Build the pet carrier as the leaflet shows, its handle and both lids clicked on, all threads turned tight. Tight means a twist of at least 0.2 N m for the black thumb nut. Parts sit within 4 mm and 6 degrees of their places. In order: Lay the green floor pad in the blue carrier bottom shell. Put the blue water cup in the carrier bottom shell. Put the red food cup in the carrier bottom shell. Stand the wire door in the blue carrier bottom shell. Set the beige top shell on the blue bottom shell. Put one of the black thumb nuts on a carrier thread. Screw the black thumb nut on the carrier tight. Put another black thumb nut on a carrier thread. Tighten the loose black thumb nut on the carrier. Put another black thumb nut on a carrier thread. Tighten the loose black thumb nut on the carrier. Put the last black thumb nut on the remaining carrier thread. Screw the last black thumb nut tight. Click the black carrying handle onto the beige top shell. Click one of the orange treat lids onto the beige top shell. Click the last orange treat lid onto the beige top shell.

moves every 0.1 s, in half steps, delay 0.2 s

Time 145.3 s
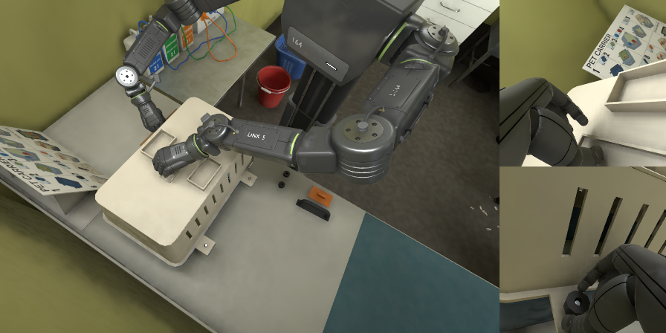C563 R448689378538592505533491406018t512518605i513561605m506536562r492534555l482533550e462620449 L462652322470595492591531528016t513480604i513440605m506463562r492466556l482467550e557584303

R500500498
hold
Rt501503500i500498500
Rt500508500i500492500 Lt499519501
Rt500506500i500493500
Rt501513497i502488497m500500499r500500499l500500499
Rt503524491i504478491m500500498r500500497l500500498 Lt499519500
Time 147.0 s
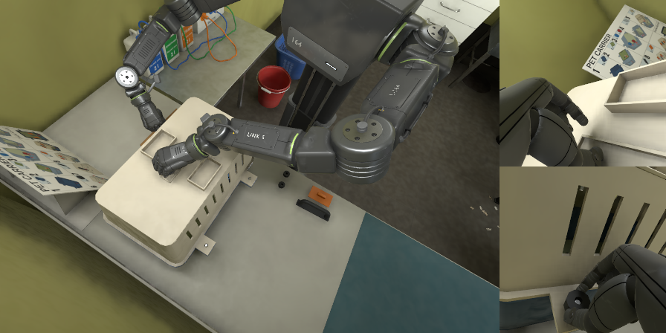C563 R448689378538592505534491406009t513524604i513555605m506536554r492534549l482533544e462620449 L462652322470595492591531528017t513481603i513440605m506463562r492466556l482467550e557584303

R502498500500528500500
R500500502500540500500
R500500502500546500500 Lt500518502
R500500502500548500500
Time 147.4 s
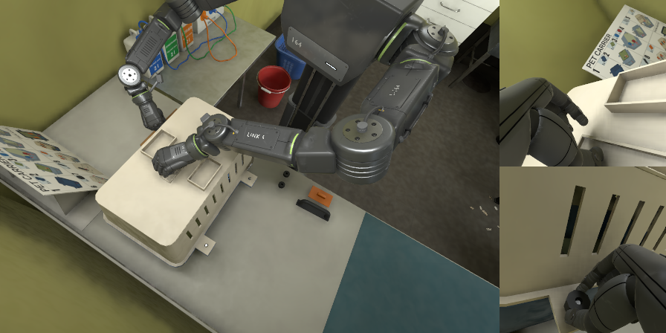C563 R448689378538592500522491403010t511524604i513555605m506537553r492535548l482534543e463619454 L462652322470595492591531528017t513481603i513440605m506463562r492466556l482467550e557584303

R500500500498548500500t508531485m500501499r499501499l500501499
R500500500498548500500
R498500500500550500500
R498500500500550500500t512531486r500501500
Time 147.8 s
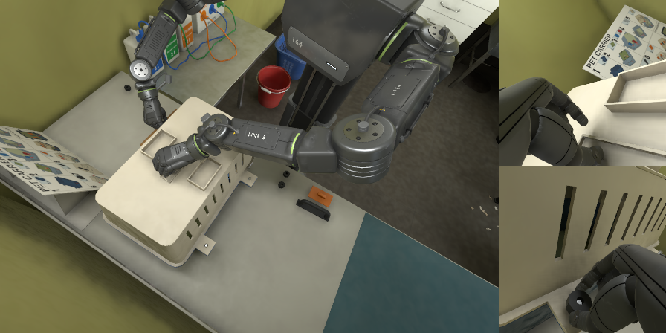C563 R449689378537592490495491401009t506525603i514555605m506538553r491536547l482535543e464617462 L462652322470595492591531528016t513480605i513440605m506463562r492466556l482467550e557584303

R498500500500550500500e498468530
R498502500498550500500t515530486 Lt500520500
R498500500498544500500
R498502502498534500500 Lt500521500
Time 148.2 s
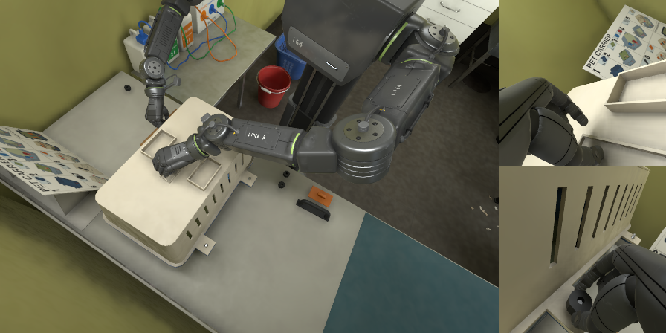C563 R449689378533593481467492406008t505526603i515555606m506538552r491536547l482535542e464612467 L462652322470595492591531528016t513480605i513440605m506463562r492466556l482467550e557584303

R500500498500492500500t517530486i504469484 L500500498500500500500t500521500
hold
Rt519530486
hold
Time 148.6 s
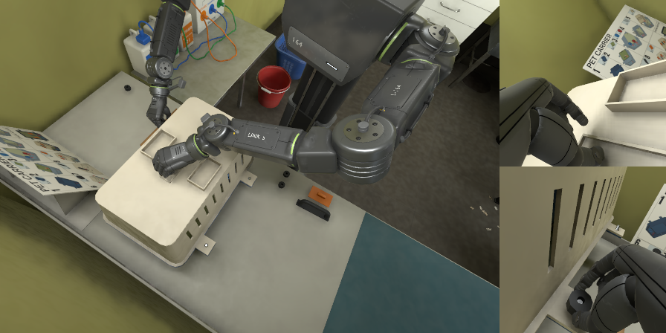C563 R449689378532593479463492408009t505526603i515555606m506538552r491536547l482535542e463611468 L461651322470595492591531528021t514485605i513440605m506463562r492466556l482467550e557583303

Rt518532485 Lt499512499
R504498500 Lt499510499
Lt499507500
Rt520532485i505470485 Lt499505500
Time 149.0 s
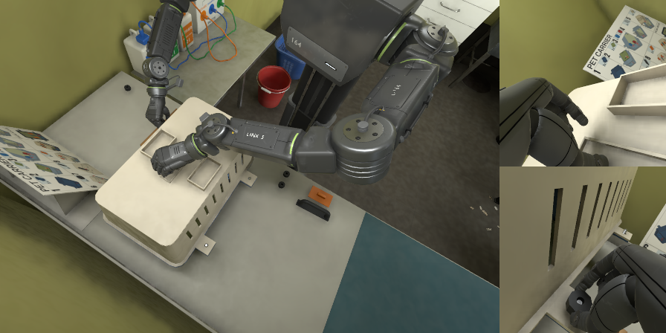C563 R449689378532593480465492407009t506525603i514555605m506538552r491536547l482535542e464611467 L461651322470595492591531528026t513490604i513440605m506463562r492466556l482467550e557583303

Lt499503500
Rt515525490i503476489 L504506500t499506500i500495500
Rt506509498i501491498 L504498500t499505500
R502498500500502500500t500499500i501500500 L508488499t499505500
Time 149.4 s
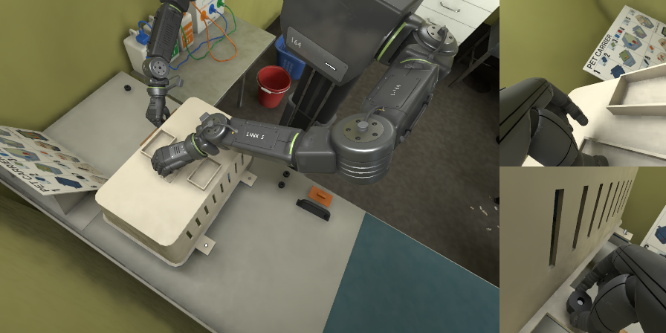C563 R449689378532593480466492406009t506525603i514555605m506538552r491536547l482535542e464611467 L461651322471595492591531528026t513490604i513439606m506463562r492466556l482467550e557583303

R500494500t500499500i500501500 L520472503498504500500t499504500
R500486500t501498500i500502500 L538456505498512498500t500499500
R502472500t501498500i500502500 L569450513500524496500t500497500
R502460500t502494500i500505500m500499501r500499501l500499501 L602454521501538492500t500494500e575436459
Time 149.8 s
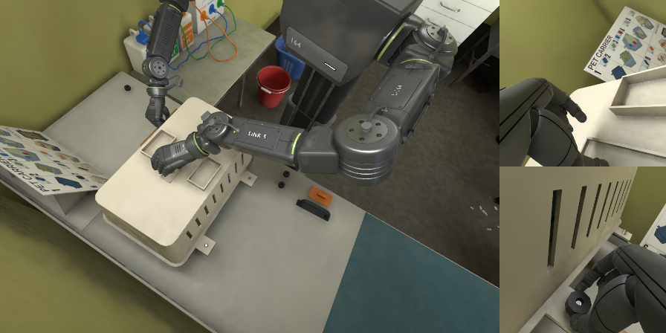C563 R448687378532593480465492407014t506522603i514558606m506538552r491536547l482535542e463610468 L465647322471595492592530525031t512493604i513435606m505463562r492466556l482467550e559580301

R504460500t504495501i499504500m500499505r500500503l501498502 L630470527501550490500t500494500e591432458
R504466500t505497501i499502500m500498506r500499504l500499503 L649484532501558486500
R504480500m500499506l501499505 L657500535501562484500
Rt503500500i499499499m499500505r500498504 L659512537499564484500
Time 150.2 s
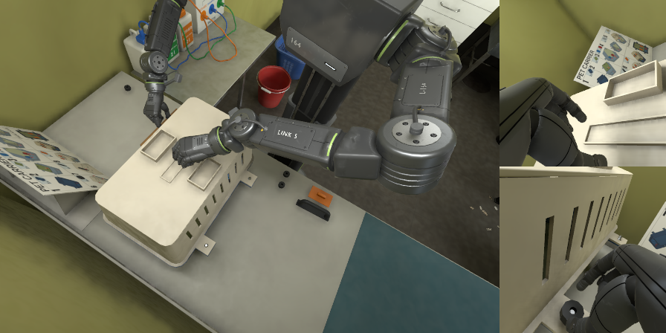C563 R448682378532593480465492407019t510517604i514562606m506537557r491535550l482534545e463606469 L485642327475597499597525498025t512487604i513435606m505463562r492466556l482467550e573570294

Rt502500500r500499504l500500503 L659524537499564484500
Rm500500503r500499503 L657534537497564484500
Rl500500501 L653546536497562486500
Rm500500501r500500501 L645560534497558486500
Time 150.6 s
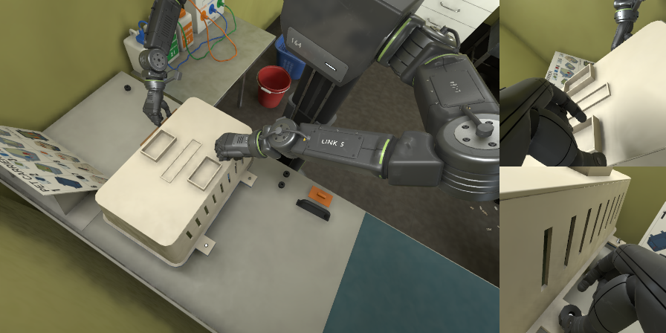C563 R448681378532593480465492407019t512517604i513561605m505537561r492534554l482534548e463606470 L508645332482598504593518468025t512487604i513435606m505463562r492466556l482467550e589562291

Rr500500501 L628580529497552488500e529520490
Rl500500501 L612600526495544488500e519558487
L594620522495538490500e515586483
L584632520495534492500e507604487
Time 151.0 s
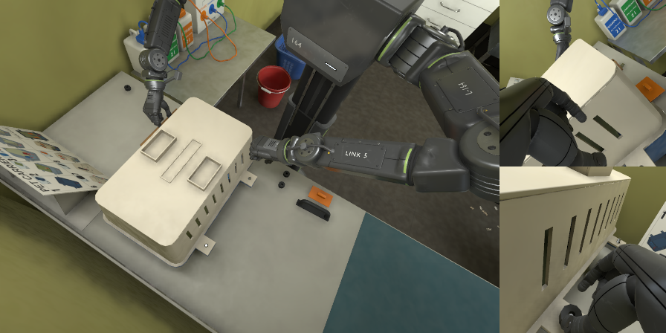C563 R448681378532593480465492407019t512517604i513561605m505536562r492534555l482533549e463606470 L531660338491599506578511439025t512487604i513435606m505463562r492466556l482467550e595565289

Rl501499500e500502498 L577642519496532494500e500608494
L575642519496530496500e496604500
L567628517496526496500e492594507
L557608516494522498500e493580509
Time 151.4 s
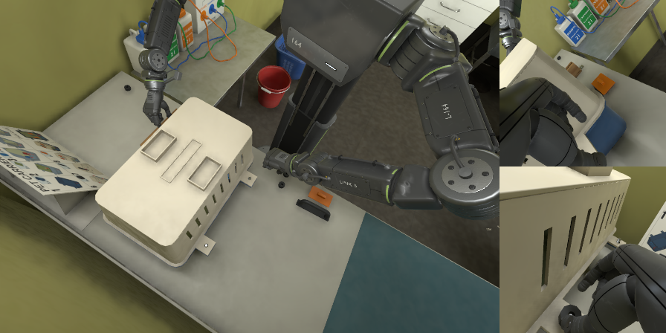C563 R448681378532593480465492407019t512517604i513561605m505537562r492534555l482533550e463606470 L542680340495600505568507427025t512487604i513435606m505463562r492466556l482467550e597583287

L549594513494520498500e521584513
L549592515496520498500e549600519
L553600514496522496500e570614529
L553596514498522498500e569606535
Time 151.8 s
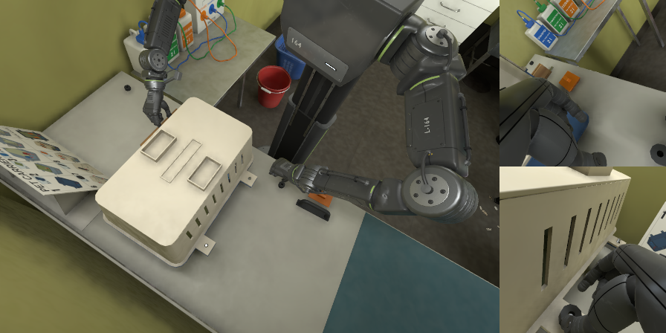C563 R448681378532593480465492407019t512517604i513561605m505537562r492534555l482532550e462606470 L552700342498600503558504418025t512487604i513435606m505463562r492466556l482467550e599598289

L545580509498518498500e554584534
L530552506498510500500e536554526
L516526503
hold
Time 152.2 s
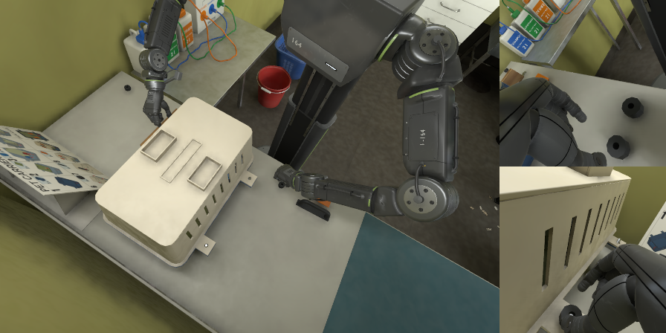C563 R448681378532593480465492407019t512517604i513561605m505537562r492534555l482532550e463606470 L558712344499600502550502413025t512487604i513435606m505463562r492466556l482467550e609613294

hold
hold
hold
hold
R504496502 L500500502
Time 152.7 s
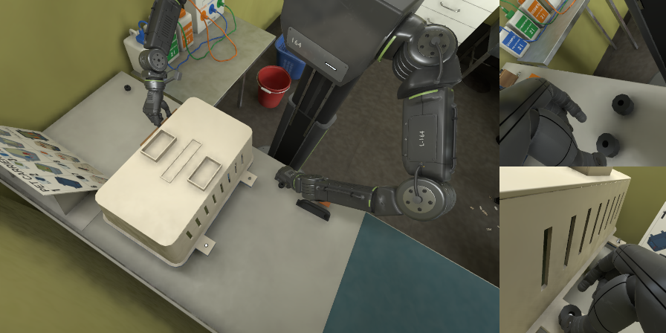C563 R448681378532593480465492407019t512517604i513561605m505537562r492534555l482532550e463606470 L559713344499600502550502413025t512487604i513435606m505463562r492466556l482467550e610614295

R504496504 L498500500
hold
L500500500
R502498502
hold
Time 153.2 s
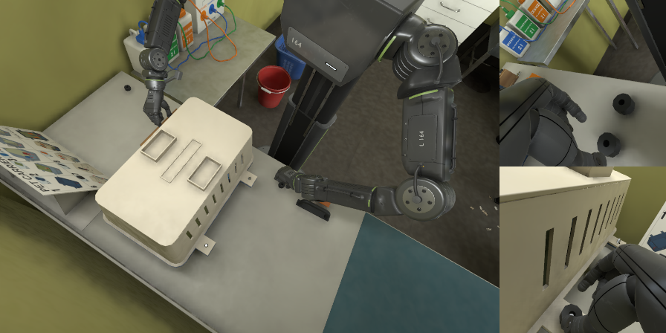C563 R449681378532593480465492407019t512517604i513561605m505537562r492534555l482532550e463605470 L559713344499600502550502413025t512487604i513435606m505463562r492466556l482467550e610614295

hold
L502510502
L504524502
L504538502
L506546502
L504540502
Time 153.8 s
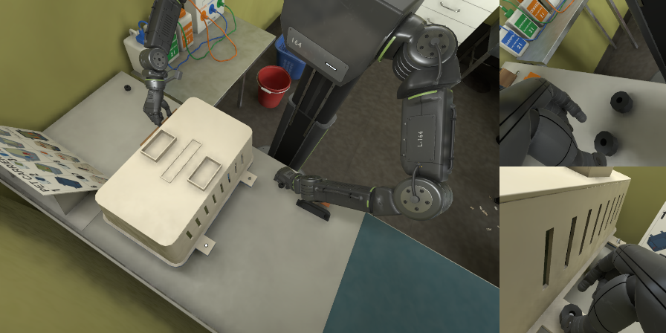C563 R449681378532593480465492407019t512517604i513561605m505537562r492534555l482532550e463605470 L559716344499600502550502413025t512487604i513435606m505463562r492466556l482467550e610617297

L504530500
hold
hold
hold
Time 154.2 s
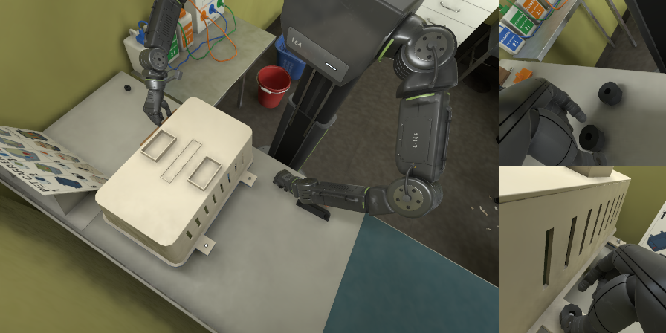C563 R449681378532593480465492407019t512517604i513561605m505537562r492534555l482532550e463605470 L559722344499600502550502413025t512487604i513435606m505463562r492466556l482467550e610622299

L502500502
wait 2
Rt501502500i500499500 Lt500495500i500506500
Rt501507499i501494499m500500499r500500499l500501499 Lt500489500i500512500
Rt500502500i500499500m500500499r500500499l500501500 Lt500497500i500505500
Rt500499500i500501500m500500501r500500501l500500501 Lt501494499i501506499m500500499r500500499l500500499
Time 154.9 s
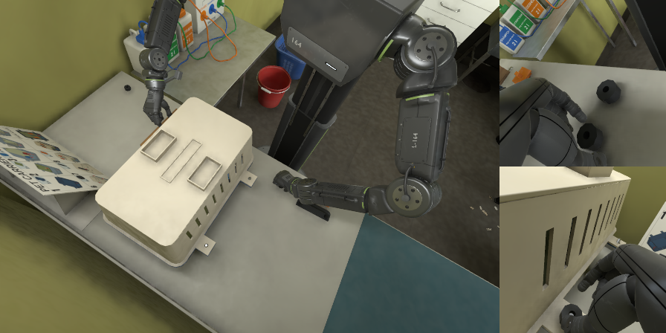C563 R449681378532593480465492407016t513519604i513559605m505537562r492534555l482533550e463605470 L559722344499600502550502413018t512483605i513440606m506463562r492466556l482467550e610622299

Ri499503501m500500501r500500501 Lt501489497i501511497m500500497r500500497l500500498
Lt501483496i502516495l501500498
R502490500 L502494500m500500497l501500498
R502476500 L500482500m500500497r500500498l501500498
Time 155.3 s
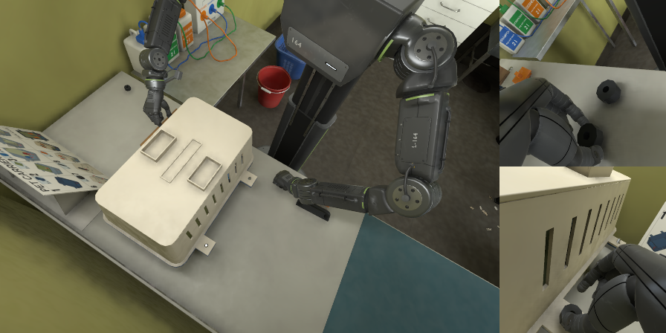C563 R449681378532593480465492407017t513519604i513560605m505536563r492534556l482533550e463605470 L559722344499600502550502413012t513478604i513445605m506463560r492466554l482467549e610622300

R502448500 L496462494500496500500r500500498
R504414500 L485436485500490500500t502486496m500500497r500500498l500500498
R506386494500496502500 L472412470500478500500r500500498l500500498
R509366485498492504500 L455394453500464500500e518428467
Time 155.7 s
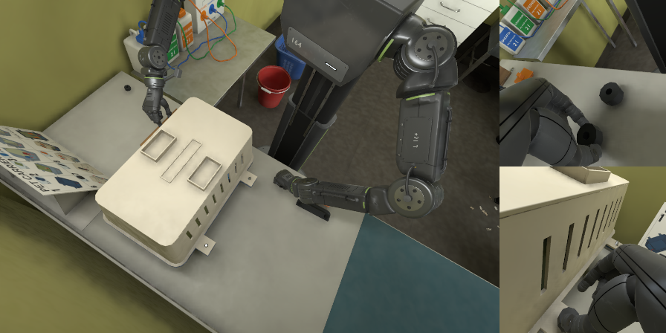C563 R448674378532593480465492407018t513518604i513561605m505536563r492534556l482533550e462601472 L558717343499600501551502414011t512478604i513445605m506463557r492466551l483467546e610618297

R516360469498486506500 L439384436500452500500m500500498r500500498l500499498
R523364448497478510500 L429382427500446500500
R531376426495468514500 L422382421500442500500
R538388407493458517500 L418386415500438500500m500499498r500499499l500499499
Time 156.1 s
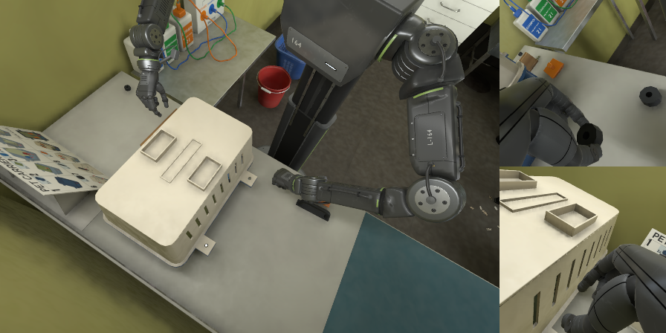C563 R450654375530593481470491405018t513518604i513561605m505536563r492534556l482533550e461594474 L551702335499600501567501426011t512478604i513445605m506463555r492466549l482466544e614606292

R541396395489454521500e466528408 L416390412500434502500
R542400389487450521500e465526392 L414392410500434502500
R544402387485450521500 L414394410500432502500
R546402387485450519500 L414394410500432502500r500499499
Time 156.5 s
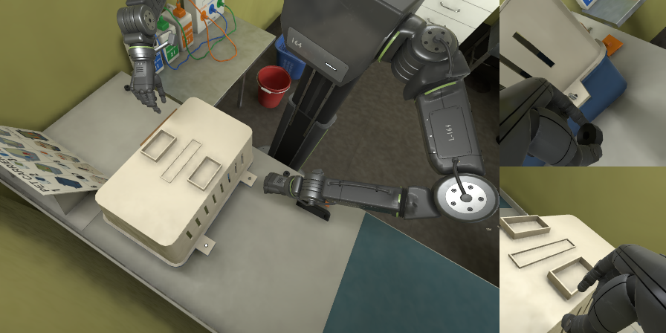C563 R455636360525595484493485401018t513518604i513561605m505536563r492534556l482533550e456598461 L537683321499600500589501454011t512478604i513445605m506462553r492465548l482465543e618600291

R546400387483450519500 L414394410500432502500
R546402387481450517500 L414394410500432502500e457476489
R545404391479450515500 L414394410500434502500
R541410399481454513500 L414394410500432500500
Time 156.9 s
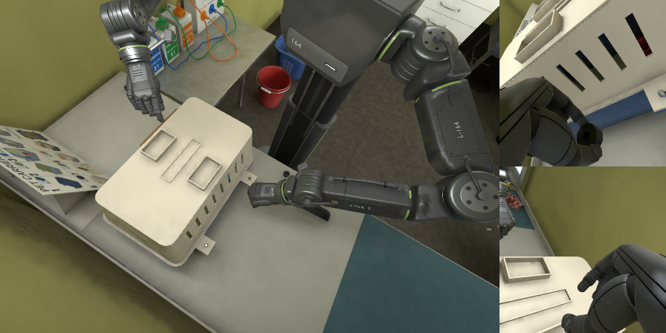C563 R462620340519597482524478406018t513518604i513561605m505536563r492534556l482533550e452599439 L522666306498600500600502490011t512478604i513445605m506462552r492465547l482465543e614597289

R534424415483460511500 L416398416500434500500
R528442436486470507500 L420404421498438500500
R517464461490482505500 L433418434498448502500
R511480483 L449438451498462502500
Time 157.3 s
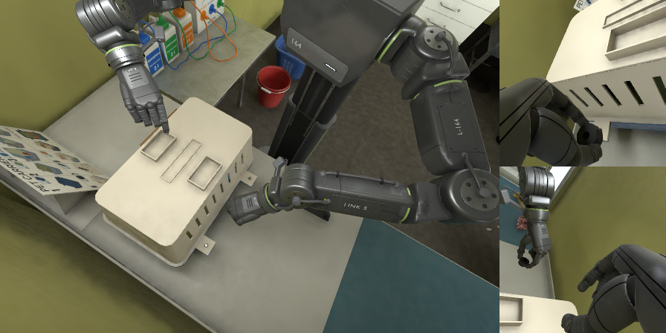C563 R468606323517596477549472418018t513518604i513561605m505536563r492534556l482533550e453596419 L508648290499600500596501528011t512478604i513445605m506462552r492465547l482465543e603592288

L468460472500476500500
L485478487
R502498502 L496492496498494500500
hold
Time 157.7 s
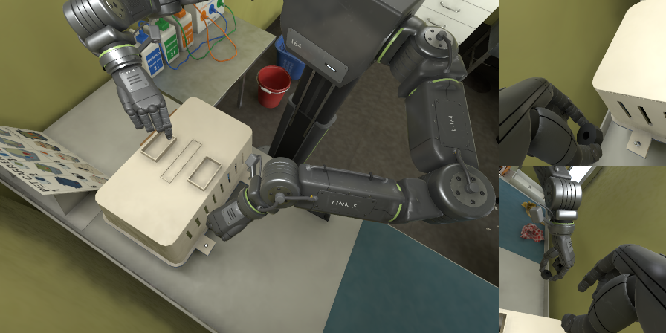C563 R469602320517595475554470422018t513518604i513561605m505536563r492534556l482533550e454596416 L499638282498600500588502548011t512478604i513445605m506462552r492465547l482465543e596589288

hold
L502500502
hold
hold
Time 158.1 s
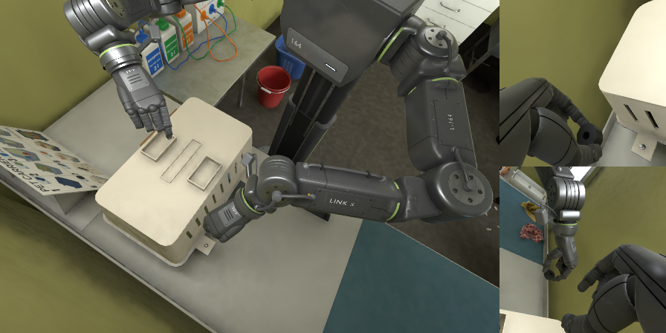C563 R469602319517595475554470422018t513518604i513561605m505536563r492534556l482533550e454596416 L499638282498600499587502549011t512478604i513445605m506462552r492465547l482465543e596590288

L502498504
R500498504
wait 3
R502500504
R502506504 L502506502
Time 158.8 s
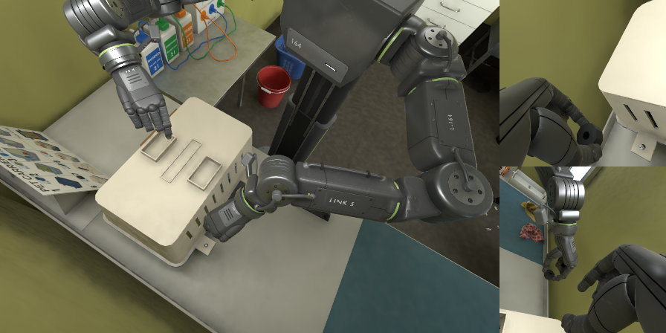C563 R469602320517595475554470422018t513518604i513561605m505536563r492534556l482533550e454596416 L499638282498600499587502549011t512478604i513445605m506462552r492465547l482465543e596589288

R502516504e500514498 L502516504e494512500
R502532502e500530498 L500532504e494528500
R502546502e500546496 L500546502e494544500
R500560502e502556496 L500558502e494556500
R502562502e502558498 L502560502e496558500
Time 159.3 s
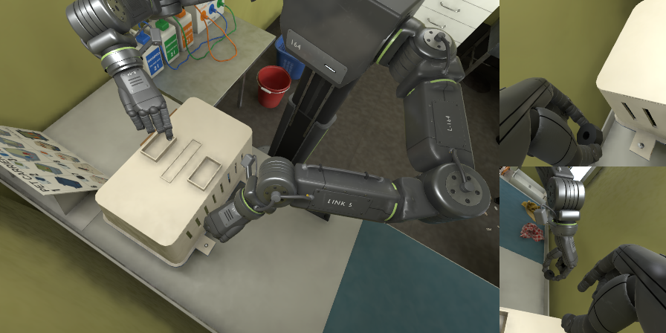C563 R469606320517595475554470422018t513518604i513561605m505536563r492534556l482533550e453600416 L499642282498600499587502549011t512478604i513445605m506462552r492465547l482465543e596593288

R502560502e502558498 L502560502e496558500
R502556502e502556496 L502556502e496558500
R502554502e502556496 L502554502e496556500
R502554502e502554496 L502554502e496556500
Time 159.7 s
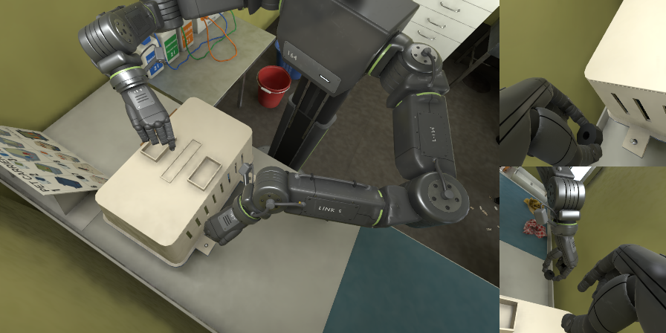C563 R469617320517595475554470422018t513518604i513561605m505536563r492534556l482533550e454609417 L499653282498600499587502549011t512478604i513445605m506462552r492465547l482465543e596603288

R502550502e502552496 L502550502e496552500
R502546502e502550496 L502548502e496550500
R502546502e502550496 L502546502e496550500
R502548502e500550496 L502548502e496550500
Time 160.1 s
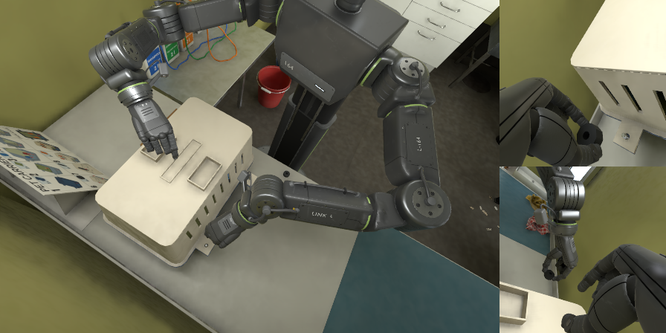C563 R469625320517595475554470422018t513518604i513561605m505536563r492534556l482533550e454618416 L499661282498600499587502549011t512478604i513445605m506462552r492465547l482465543e596611288

R502554502e500554498 L502552502e496556500
R502556502e500556498 L502554502e496558500
R502556502e502558496 L502556502e496560500
R502550502e502556496 L500552502e496556500
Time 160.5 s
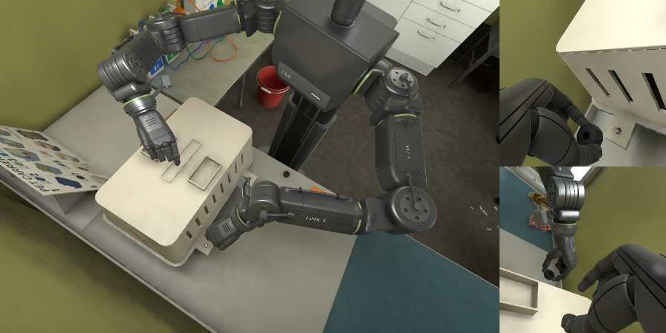C563 R469635320517595475554470422018t513518604i513561605m505536563r492534556l482533550e454627417 L499671282498600499587502549011t512478604i513445605m506462552r492465547l482465543e596620288

R502542504e502550494 L500542502e496550500
R502528504e500536494 L502528502e496536500
hold
hold
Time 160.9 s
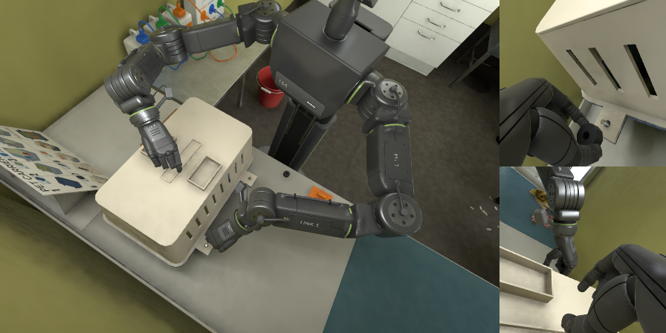C563 R469643320517595475554470422018t513518604i513561605m505536563r492534556l482533550e454635416 L499678282498600499587502549011t512478604i513445605m506462552r492465547l482465543e596629288

hold
hold
R500508500 L494492500
R500516500 L486484497502500500500
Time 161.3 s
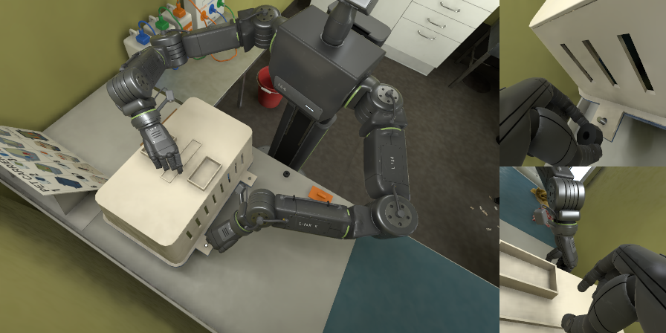C563 R469643320517595475554470422018t513518604i513561605m505536563r492534556l482533550e453636416 L499679282498600499587502549011t512478604i513445605m506462552r492465547l482465543e596629288

R500530500 L473474492
R500538500498500500500 L463472487
R500542502 L461486485
R500538502 L463504487
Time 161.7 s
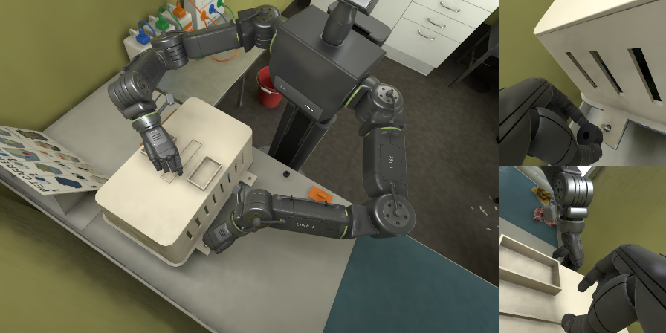C563 R469648320517595475554469422018t513518604i513561605m505536563r492534556l482533550e454638417 L494675280498600500587502549011t512478604i513445605m506462552r492465547l482465543e592628288

R502532502 L475520492
R502526502 L488524497
R502520502 L498518500
R502520500t500498501
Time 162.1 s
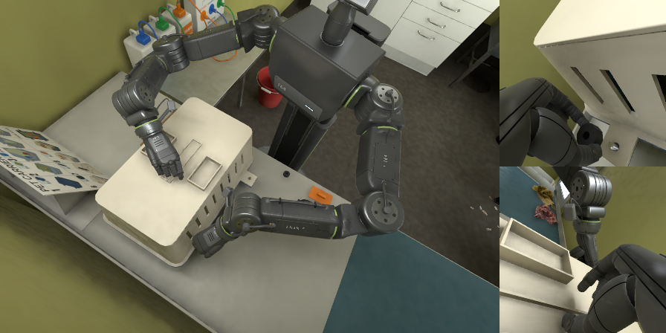C563 R469652320517595474554469422015t512521603i513561605m505536563r492534556l482533550e454641418 L490678279498600500587502549011t512478604i513445605m506462552r492465547l482465543e587629289

Rt501496502
R504518496t501494502
Rt501492503 L500502498
Rt501490503
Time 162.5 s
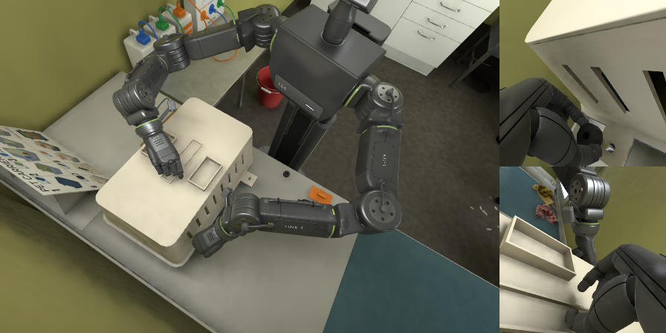C563 R468653320517595474554469422012t512524603i513561605m505536563r492534556l482533550e454641418 L490679279498600499587502549011t512478604i513445605m506462552r492465547l482465543e587630289

Rt501488503
Rt501487502
Rt501485502
Rt501484502
Rt501483502 L500500496
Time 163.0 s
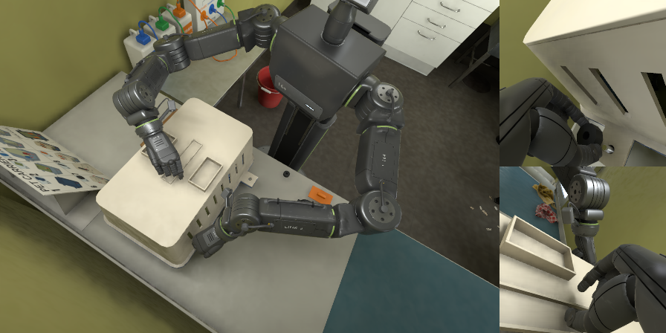C563 R469652320517595474554469422012t513524604i513561605m505536563r492534556l482533550e454641418 L490679279498600499587502549011t512478604i513445605m506462552r492465547l482465543e587630289

Rt501482502
Rt501481502
Rt501480502
Rt501479502
